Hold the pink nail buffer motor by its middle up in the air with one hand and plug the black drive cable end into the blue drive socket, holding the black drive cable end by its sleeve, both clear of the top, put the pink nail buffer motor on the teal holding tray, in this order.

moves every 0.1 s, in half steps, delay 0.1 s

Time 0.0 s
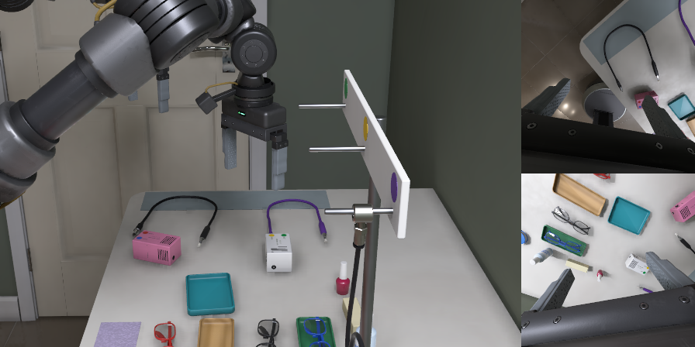C522 R499616532500600500434500575110e473539475 L440617634500600500567500425110e378547615

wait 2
R503498497501498498500
R505496494501496498500
R509492489504494498500
R512490484507490498500e493490475
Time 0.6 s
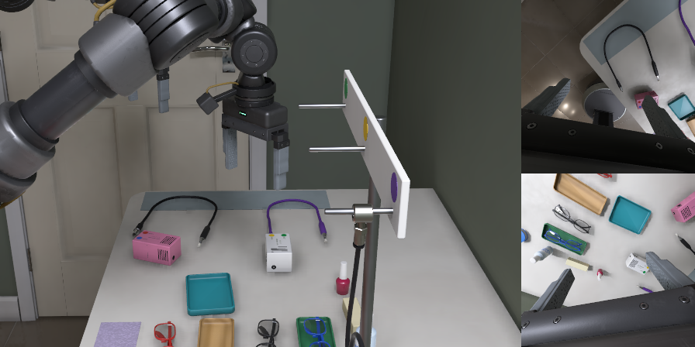C522 R500616531501600501432500573110e473539474 L440617634500600500567500425110e378547615

R516486479507488498500e489486467
R517484475508484497500e488486463
R518484471510482495500e487488454
R519482466511478494500e485490447
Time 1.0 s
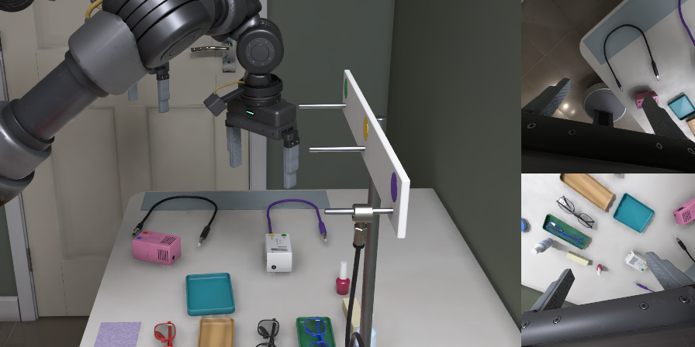C522 R504613526503600508424497565110e471536466 L440617634500600500567500425110e378547615

R522480463514476493500e483490440
R520482459515472492500e482492433
R519484458516470490500e478496428
R516484455519468490500e477500424
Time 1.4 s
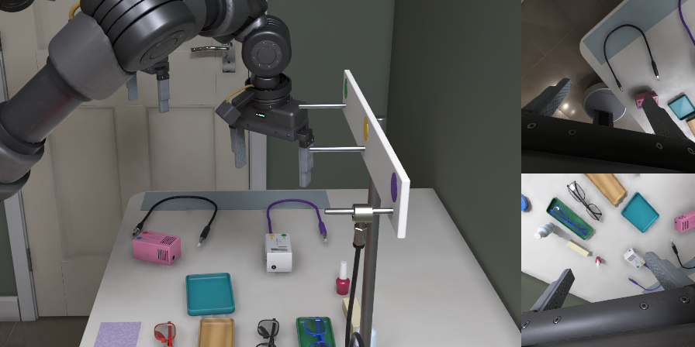C522 R507610519506598517414496551110e468535456 L440617634500600500567500425110e378547615

R513486455522466490500e475506419
R509488457523462489500e475512417
R504492459524458484500e475518414
R499496462526456483500e475526414
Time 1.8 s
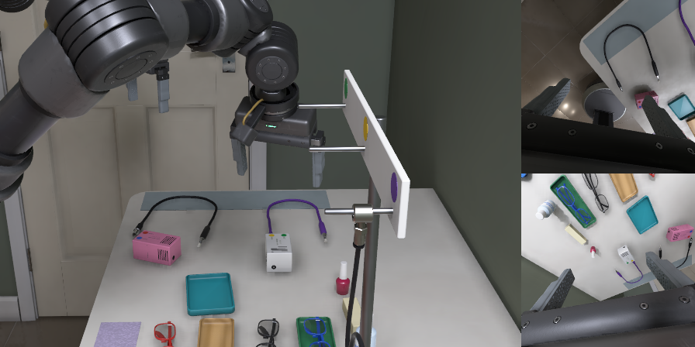C522 R510607509507593536403499523110e461537435 L440617634500600500567500425110e378547615

R492500469530454481500e475534414
R486502477534452479500e476544415
R479502487537450476500e478552416
R471502496539450473500e482562423
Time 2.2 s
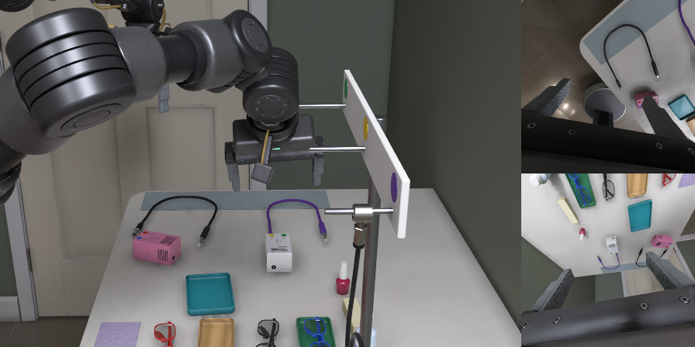C522 R507607504504581559401513489110e456545417 L440617634500600500567500425110e378547615

R465502506543448469500e484570427
R459498517547448464500e490580435
R456496525550448461500e497584446
R453494533551450460500e506592457
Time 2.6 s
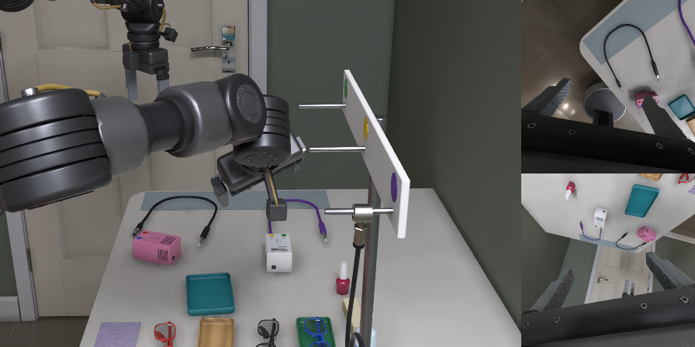C522 R499607507496558582418544464110e453561404 L440617634500600500567500425110e378547615

R454498537551454457500e515600468
R459502544551458457500e526604483
R464510551550462459500e537610500
R467518559547464459500e548614518
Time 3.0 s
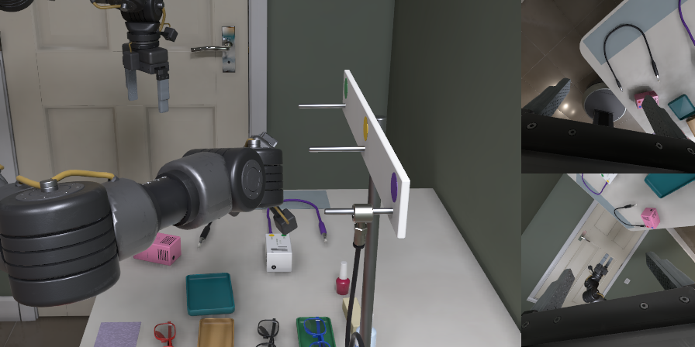C522 R491607514483533593445575464110e456576400 L440617634500600500567500425110e378546615

R468526570541464459500e561604540
R463532585540464458500e566594561
R455534594537462458500e570578578 Le500500500
R444528600534462455500e571558592
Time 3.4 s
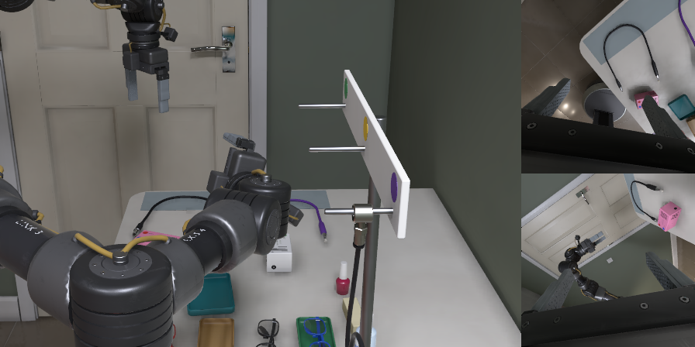C522 R484613530466512593479596480110e467598407 L440617634500600500567500425110e378547615

R433520606534460450500e571540607
R423520603531460450500e564524612
R417516597531460450500e559502618
R415514590531458447500e552482623
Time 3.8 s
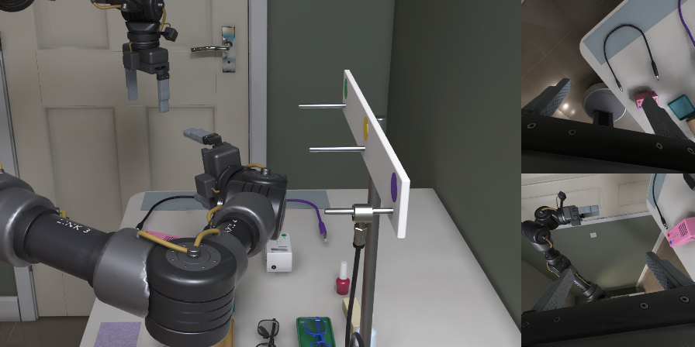C522 R470617551443508582517599502110e482608428 L440617634500600500567500425110e378546615

R416514581529458446500e542462619
R417518571528458444500e530446617
R422520559526458446500e523436613
R430520550525458445500e511428611
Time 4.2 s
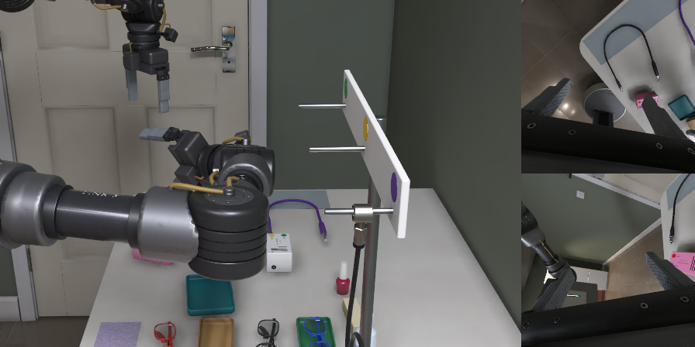C522 R453621568426520564548582531110e492601453 L440617634500600500567500425110e378547615

R442524539523460446500e501422602
R452524530521460446500e493414590
R465526522519462448500e484412582
R477524517518462449500e476410575
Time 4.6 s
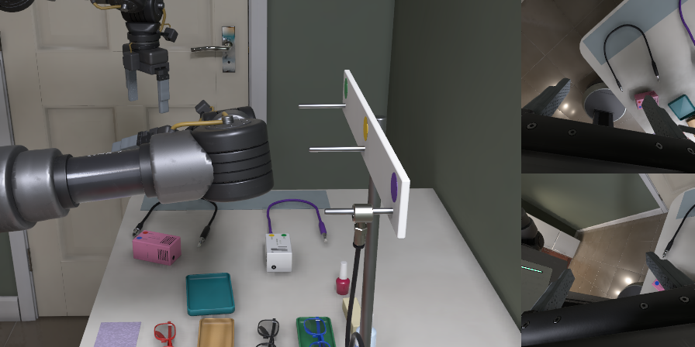C522 R442626576421541546561553558110e493585474 L440617634500600500567500425110e378547615

R489522512515464452500e470414567
R499518507513466455500e464416562
R507516504510468458500e462420552
R513512501507472461500e462430544
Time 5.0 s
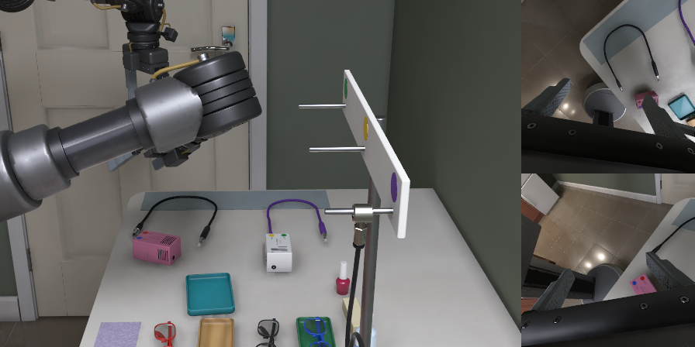C522 R440630578429562532557526578110e487568489 L440617634500600500567500425110e378547615

R517508499508474464500e459432538
R523504499508476467500e459438531
R525500498505478470500e461444527
R524500497503482473500e465454522
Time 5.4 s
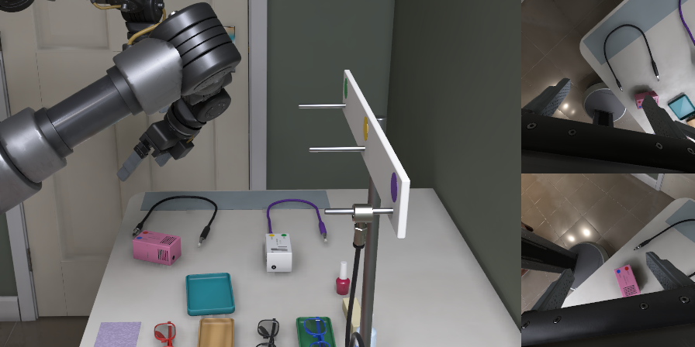C522 R445632578443579522545507589110e478551498 L440617634500600500567500425110e378547615

R521498497503486479500e469462518
R517498496502488483500
R514496496501492487500
R510498498501494490500
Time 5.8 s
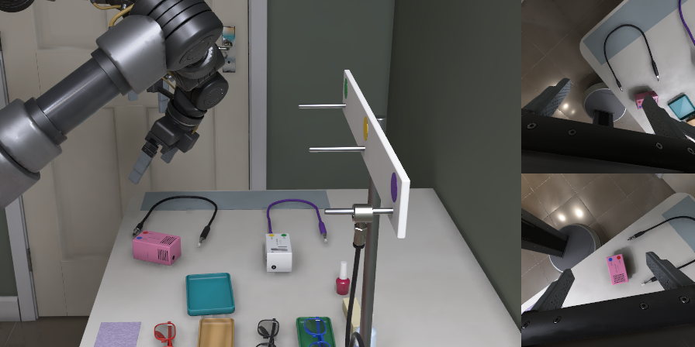C522 R449631577452586518537501593110e472545501 L440617634500600500567500425110e378547615

R506498500
hold
hold
R500504500500500500466 L498504496497522500460
